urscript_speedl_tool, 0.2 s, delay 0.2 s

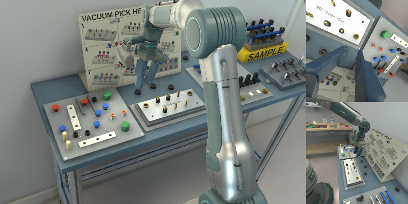R 31 731 890, -10 98 -18, -79 -18 -59, 24. Camera 824, 7 67 74, 99 -11 0

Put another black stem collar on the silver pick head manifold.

speedl(in_tool([-0.109, 0.096, 0.027, 0.18, 0.35, -1.19]), a=5)
rq_move(187)
